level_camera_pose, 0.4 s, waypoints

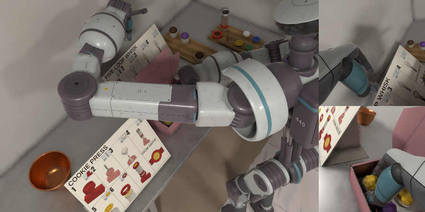R -92 1314 857, 1 97 -24, -100 -1 -8, 28, tips 22 24 153, 22 91 154, 9 54 88. L -248 997 1136, 0 100 -1, 29 -1 -96, 14, tips 22 -33 153, 23 -82 154, 9 -54 93. Base. Camera 2159, -8 81 58, 99 10 0
R477829464501597476400499492028t500500500i500500500m500500500 L438749534500600499529499404014t500500500i500500500m500500500 B500500500

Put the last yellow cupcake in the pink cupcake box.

R477829464501597476400499492036t500493500i500505500 L438749534500600499529499404015
